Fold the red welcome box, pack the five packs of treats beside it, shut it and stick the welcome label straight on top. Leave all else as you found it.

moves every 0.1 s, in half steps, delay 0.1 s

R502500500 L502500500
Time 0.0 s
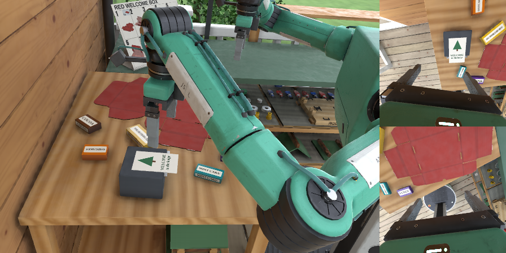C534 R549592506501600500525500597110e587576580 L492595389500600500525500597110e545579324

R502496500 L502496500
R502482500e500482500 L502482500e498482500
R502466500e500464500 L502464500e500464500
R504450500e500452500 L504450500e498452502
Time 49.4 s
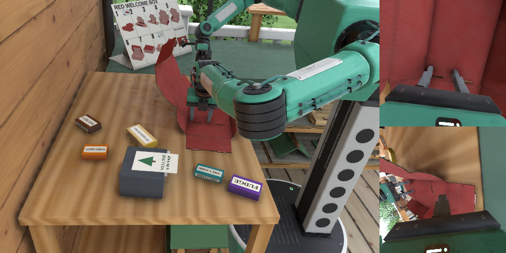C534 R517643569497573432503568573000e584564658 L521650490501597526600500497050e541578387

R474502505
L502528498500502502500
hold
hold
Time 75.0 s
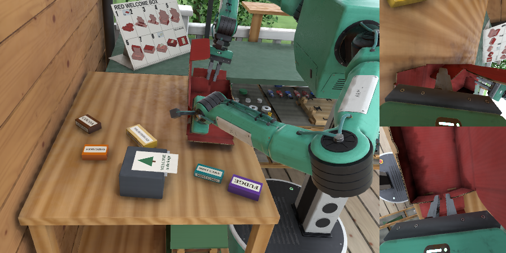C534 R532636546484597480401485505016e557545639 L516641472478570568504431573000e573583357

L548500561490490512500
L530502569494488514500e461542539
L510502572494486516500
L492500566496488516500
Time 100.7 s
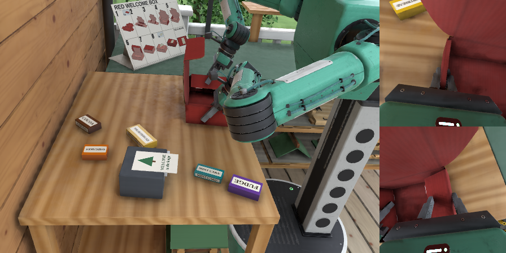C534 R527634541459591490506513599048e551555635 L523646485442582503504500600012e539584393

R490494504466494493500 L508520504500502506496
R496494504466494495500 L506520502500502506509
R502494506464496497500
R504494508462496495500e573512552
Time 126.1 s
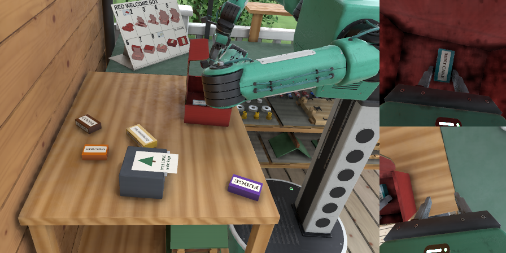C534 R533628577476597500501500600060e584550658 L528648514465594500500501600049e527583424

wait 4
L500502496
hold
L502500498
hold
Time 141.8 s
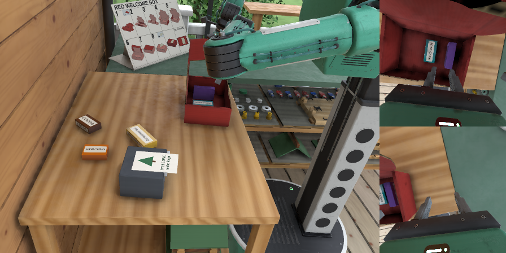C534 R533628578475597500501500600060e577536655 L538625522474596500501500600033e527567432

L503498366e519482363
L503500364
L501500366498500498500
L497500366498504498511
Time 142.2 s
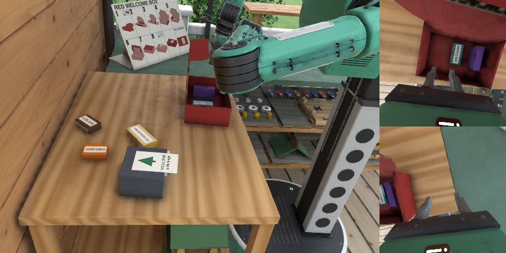C534 R533628577475597500501500600060e578536655 L538624495475597500501500600033e534564404

L483500368500512500500e570466352
L471500373500520502520e582460358
L455500379500528502500e593456368
L443500385500536502514e599458382
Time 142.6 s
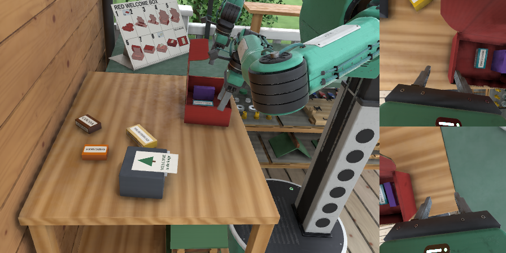C534 R533628577475597500501500600060e578536655 L532624468474597504514500599062e551557374

L431502392502542504500e598458402
L422504404502544506508
L404506424502546506500
L391512447502546506500
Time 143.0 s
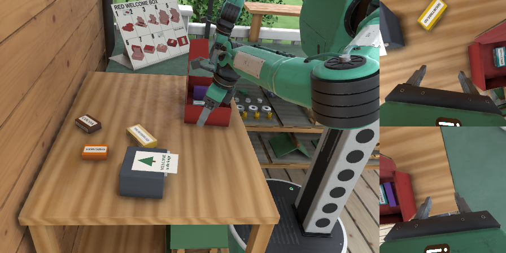C534 R533628577475597501501500600060e578536655 L516625448474596514544499590084e568550359

L379514473502546506500
L374516493500544506500e455498533
L372516505500544506500e439504548
L382516507500540506500e441512551
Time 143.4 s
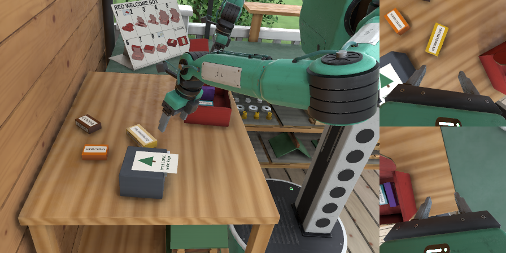C534 R533628577475597501501500600060e577536655 L490628445477594523570500571084e560550364

L426512506502526504500e463512535
L474504505
hold
L504500502
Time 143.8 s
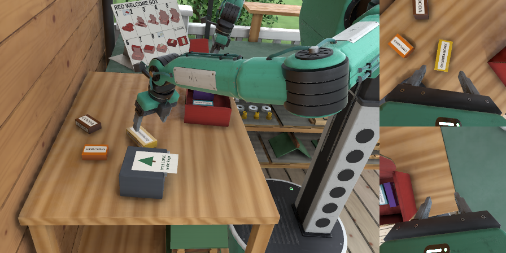C534 R533628577475597501501500600060e577536655 L480629445478594527578500563084e556551368

hold
R500500500e504504502 L502500500e498502502
Re506510502 Le500504500
Re508514504 Le502512498
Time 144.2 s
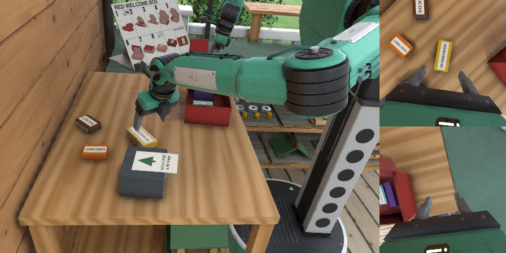C534 R533628577475597501501500600060e578537655 L480629445478594527578500563084e556552368

Re510516504 Le500516498
R502500500e512522506 Le500520498
R502498500e514526506 Le502524498
R502498500e514526506 Le502524498
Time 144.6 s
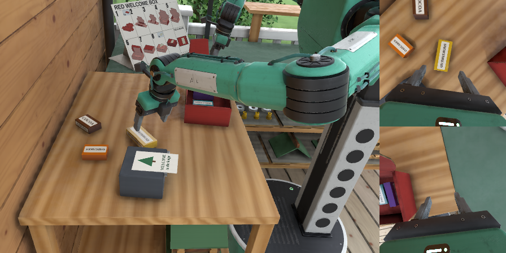C534 R533628577475597500501500600060e581541656 L480629445478594527578500563084e557555367

Re512526504 L502500502e500526498
Re512526504 Le502526500
Re510524504 Le500522498
R502502500e508522504 Le500518500
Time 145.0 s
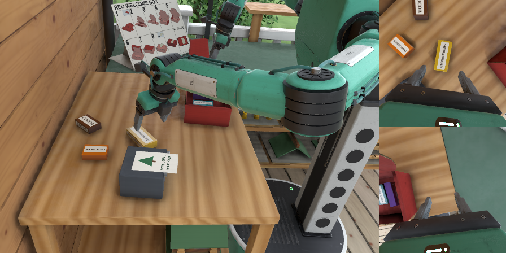C534 R533628577475597500501500600060e583547657 L480629446478594527578500563084e557560366

Re506518502 Le502518500
R502504500 L502504500
hold
L502500500
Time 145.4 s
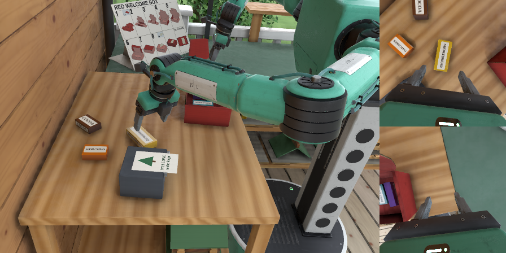C534 R533628577475597500501500600060e584549658 L480629446478594527578500563084e557563366

hold
hold
L490538508500500500492
L480574516500502500490
L480582518
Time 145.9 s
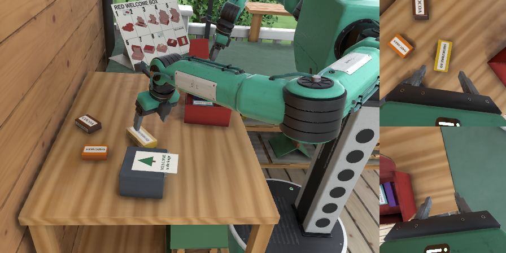C534 R533628577475597500501500600060e584549658 L479634447478594527578500563074e555566369

L484564514
L490552512
R504500500 L494546512
L496528508
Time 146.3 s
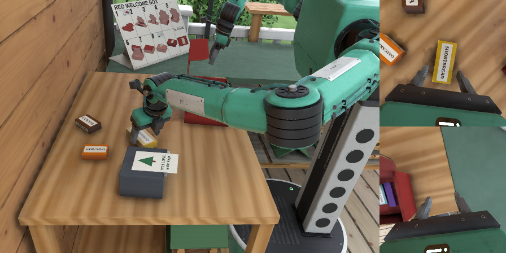C534 R533628577475597500501500600060e584549658 L475647450479594527578500562074e551572373

hold
L500500500
L502502500498500500460
L502502500498500500460
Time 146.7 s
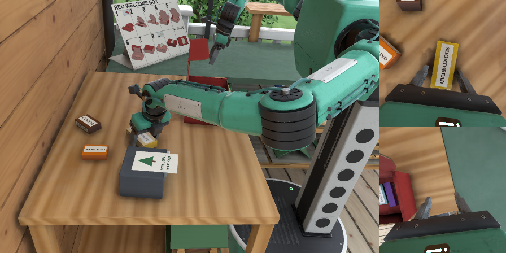C534 R533628577475597500501500600060e584549658 L475649451479594527578500562074e551573373

L502500500500500500460
L502500500500500500460
L502500500500500500490
L502500500500500500490
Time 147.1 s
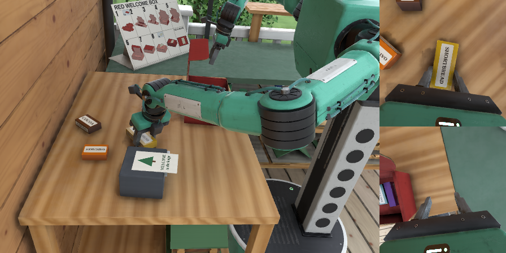C534 R533628577476597500501500600060e584549658 L475649451479594526578500562049e551573374

L502492500500500500490e498488500
L502454498
L504418496
R502500500 L506432496
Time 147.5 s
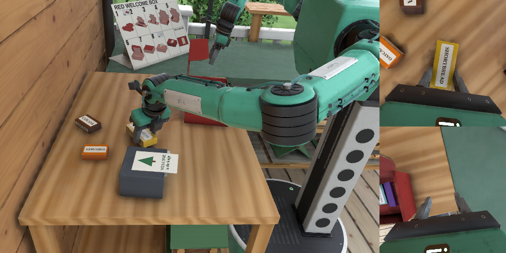C534 R533628577476597500501500600060e584550658 L475641450479594526578501562049e551568372

L504474498
hold
hold
L504448484502496500500
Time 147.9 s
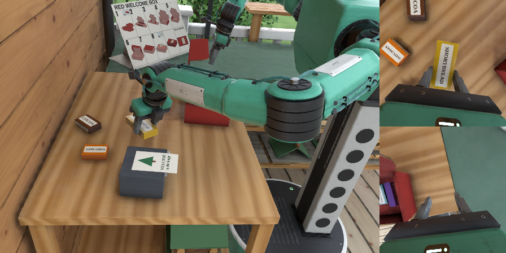C534 R533628577476597500501500600060e584550658 L475638450479594526578500562049e552567372

L513404462500490500500e527456469
L544418439500476498500e555454449
L582470430498466496500
L615498449498460496500
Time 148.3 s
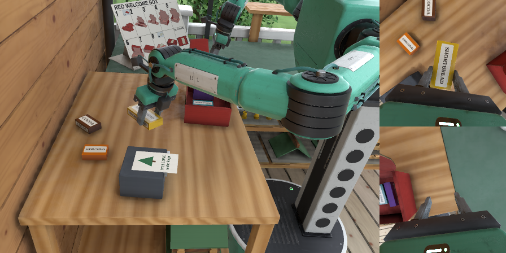C534 R533628577476597500501500600060e584549658 L484624439476595522568500573049e562560362

L634500479498462496500
L642502504498462494500
L641502523500462494500e541496477
L627504553500460494500
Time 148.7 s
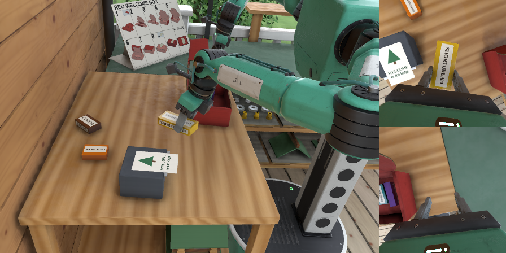C534 R533628577476597500501500600060e584550658 L511624439474596514545499589049e576560353

L610502583498460494500
L587502612498462494500
L569502626498464496500
L557502633500466498500e365500623
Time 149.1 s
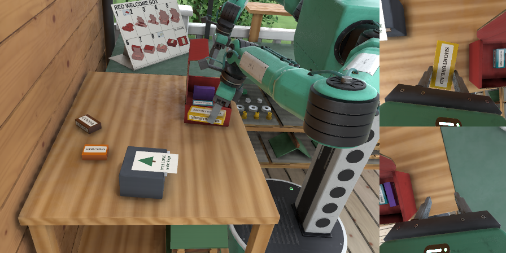C534 R533628577476597500501500600060e584550658 L530624459474597505519500598049e558560365

L551502635500470500500e370504647
Re498502498 L537504639500476506500e382506661
L519512636502484512500e404514662
Re502506500 L489540610502494512500e439528626
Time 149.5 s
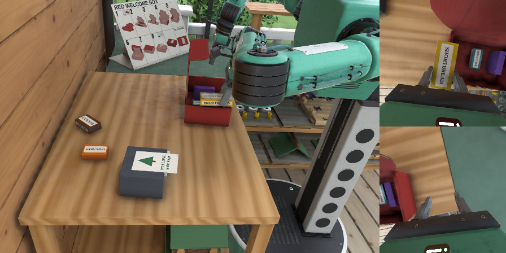C534 R533628577476597500501500600060e584550658 L537625487470596500501501600049e534561397

L462568575502498510500e468542579
L461588535502500506500
L474592509
L488578498
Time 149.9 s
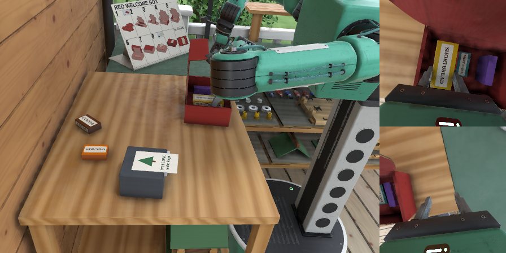C534 R533628577476597500501500600060e584550658 L530641498466594500500500600049e529571409

L496558496500500502514
L500530498500500502510
L502512498
hold
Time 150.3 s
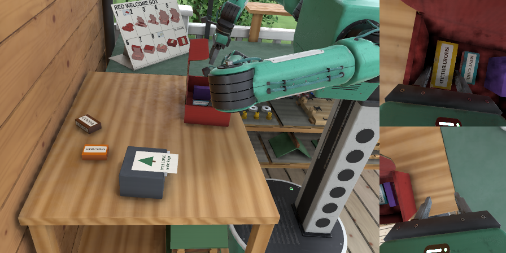C534 R533628577476597500501500600060e584550658 L529648498465594500500500600059e530576409

hold
hold
L510448500e496464502
L522396497e494432496
L537378479500500498500e501426474
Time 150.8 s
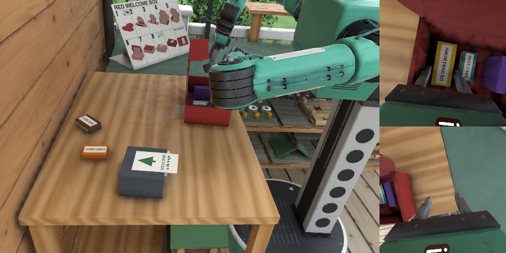C534 R533628577476597500501500600060e584549658 L531638498465594500500500600059e529569409

L547402449500500494500e515438450
L530438409500500488500
L507470380500500484508
L483484366500498488500
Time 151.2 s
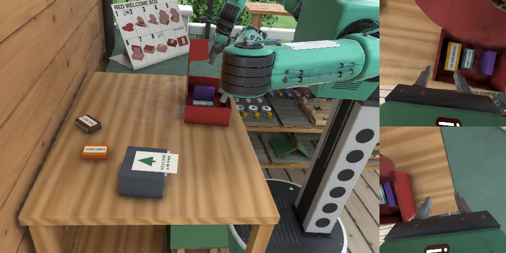C534 R533628577476597500501500600060e584550658 L537623482472596500500500600065e538560390

L467482369500498494509
L457478373498498500500e607484377
L449478375498496502506e607482397
L437478384498496504500e598486418
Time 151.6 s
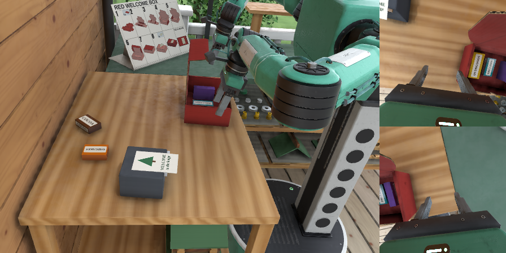C534 R533628577475597500501500600060e584550658 L528619455474596500499500600080e560557364

L423478396500496504500e579494442
L402484420500496504500e539496473
L385490447498496504500
L371496475498496504500
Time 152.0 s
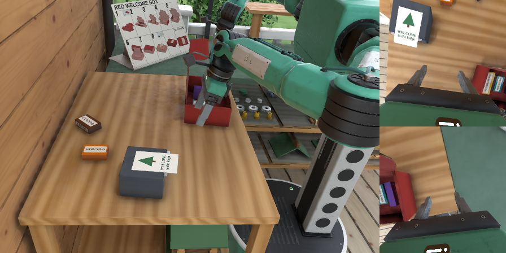C534 R533628577476597500501500600060e584550658 L509616438472596499496500600080e570557357

L366500493498498506503
L366508499500498506500e435500552
L366516499500496506500e435504554
Re500500500 L370528497e435510556
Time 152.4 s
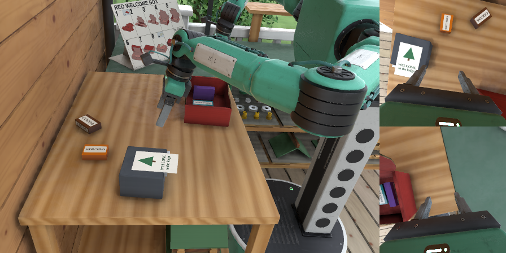C534 R533628577476597500501500600060e584549658 L481616436469595499494500600083e558557366

L374546495498498504500e439520560
L378558491498498506500e443530559
L390560491500496506500e449532559
L434544494
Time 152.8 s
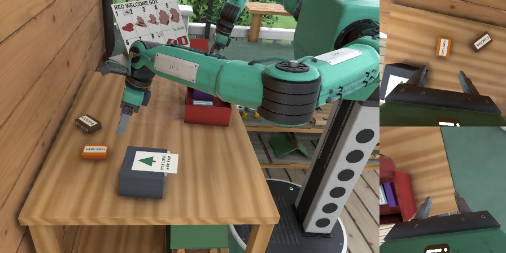C534 R533628577475597500501500600060e584550658 L455627433467594498492500600083e546562378

L476518501
hold
hold
hold
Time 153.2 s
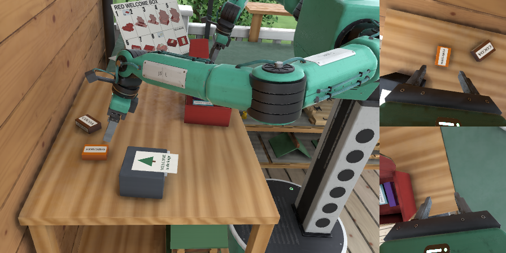C534 R533628577475597500501500600060e584550658 L452629433466594498492500600083e545563380

hold
L502502502
L502502502
hold
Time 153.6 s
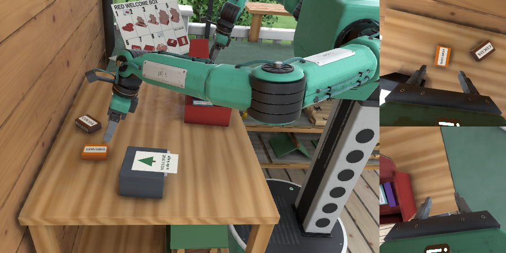C534 R533628577476597500501500600060e584550658 L452629434466594498492500600083e545563380

hold
hold
L488536496500500500491
L476570493498500502489
L474580493
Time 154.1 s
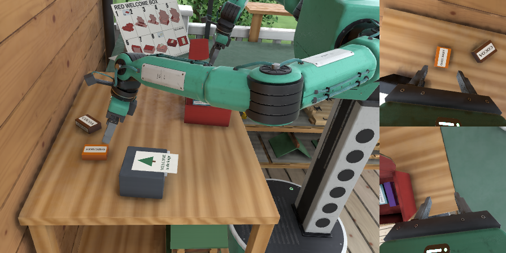C534 R533628577475597500501500600060e584550658 L449636433466594497492500600072e543567382

L478562495
L484550498
L486544500e487518522
L492528498
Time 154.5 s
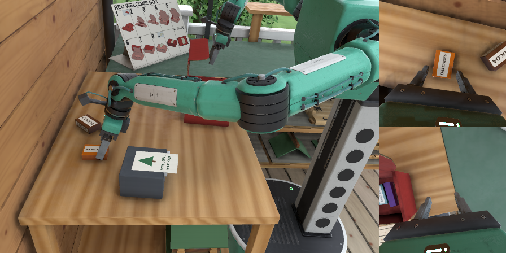C534 R533628577475597500501500600060e584550658 L445648432466594497492500600072e541573386

L496510500
hold
L502500500500500500460
L502500500500500500460
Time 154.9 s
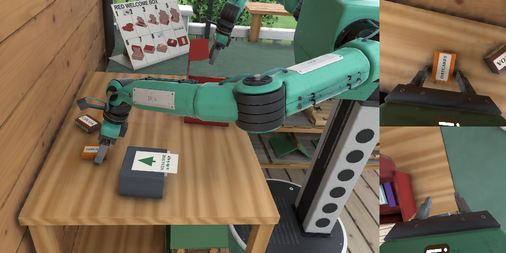C534 R533628577475597500501500600060e584550658 L445649432466594497492500600062e540573387

L502500500500500500460
L502500500500500500490
L502500498500500500490
L502500498500500500490
L502492500
L506454500
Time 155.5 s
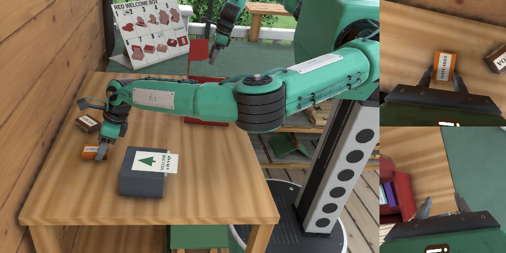C534 R533628577476597500501500600060e584550658 L445649432466594497492500600048e540573387

L508418500
L506432500
hold
hold
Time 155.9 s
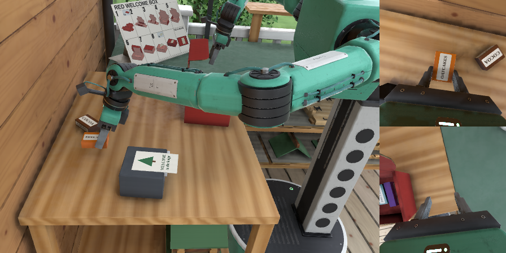C534 R533628577475597500501500600060e584550658 L446637432466594497492500600048e541568385

L500502500
hold
hold
hold
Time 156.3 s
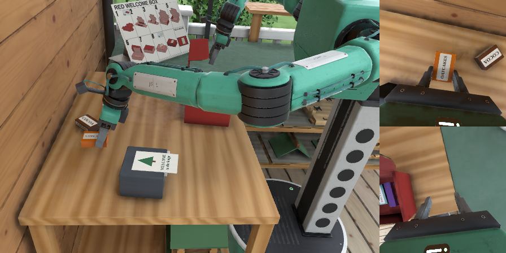C534 R533628577476597500501500600060e584550658 L445637432466594497492500600048e541568385

hold
L502498498
hold
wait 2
L524454501e513472480
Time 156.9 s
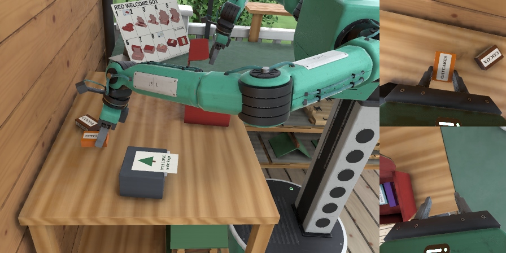C534 R533628577476597500501500600060e584550658 L445637432466594497492500600048e541568385

L550414505502502500500e525454461
L590420512502502498500e539458445
L624466517500502496500e549480441
L640494517500504494500e556492437
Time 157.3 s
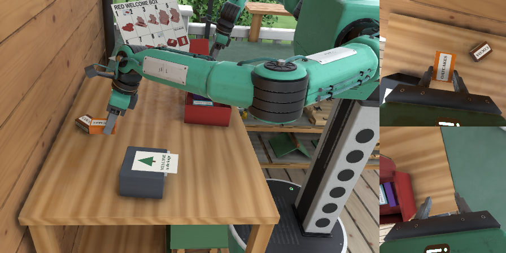C534 R533628577475597500501500600060e584549658 L458624434466594498493500600048e549561374

Re498496498 L644500512e559492441
L646502506500502494500e561496442
Re500506500 L646502504500504494500e561498448
L646502504e561498452
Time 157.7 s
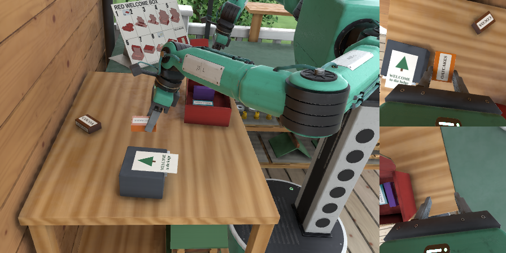C534 R533628577475597500501500600060e584549658 L487624436468595498495500600048e562560362

L644504508500502494500e557500457
L639502529500504494500e531502479
L627502557500504494500e498500500
L604502589500504494500e451500535
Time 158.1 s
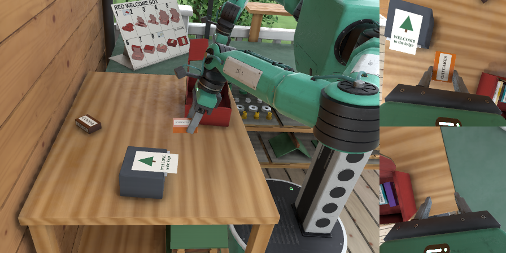C534 R533628577475597500501500600060e584550658 L516623440471596499497500600048e569560357

L583504614e412500566
L567502628500502496500
L559502633502504496500
L549504633502504500500e393508633
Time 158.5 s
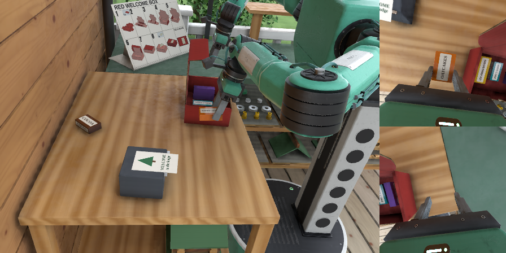C534 R533628577476597500501500600060e584550658 L532624464474596499499501600048e548561375

L533504635502502506500e400508645
L507516632500502512500e418516648
L483536616500500514500e439528632
L462562571502500510500e472538577
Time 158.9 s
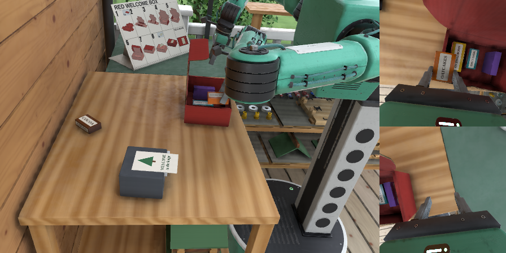C534 R533628577476597500501500600060e584549658 L536626491469595500501501600048e530564405

L453582527e495546522
L466574499502502502500e504538498
L486556494500500502514
L496528496500500502510
